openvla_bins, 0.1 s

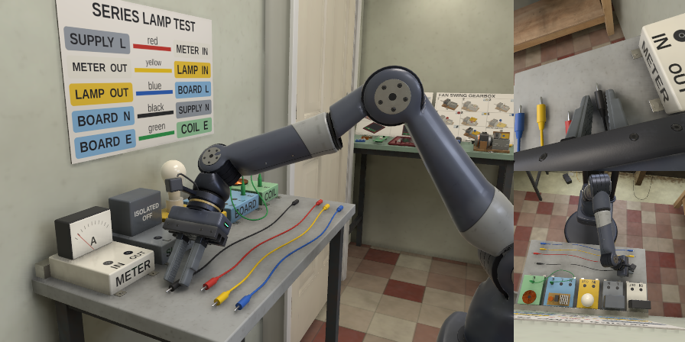R -136 182 718, -29 86 -42, -90 -9 43, 22. Base. Camera 356, 0 -98 -22

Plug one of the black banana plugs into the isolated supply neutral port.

128 128 128 128 128 128 50 128 128 128
